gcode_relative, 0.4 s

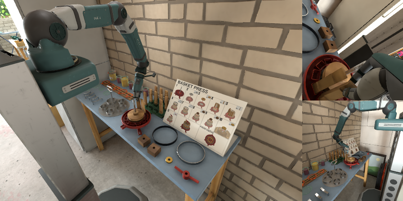R 462 74 981, -9 10 -99, -94 -34 5, 0, tips 15 37 124, 16 55 125, 6 45 64. Base. Camera -139 -568 1535, 63 55 -55, 62 -78 -7

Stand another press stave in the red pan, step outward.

G91 G1 X0.2 Y0.5 Z-2.7 A0.0 B0.0 C0.0 S5.8
M100 (thumb) -1.9 -11.8 2.4
M100 (index) -1.2 11.1 2.5
M100 (middle) 0.0 0.1 1.0
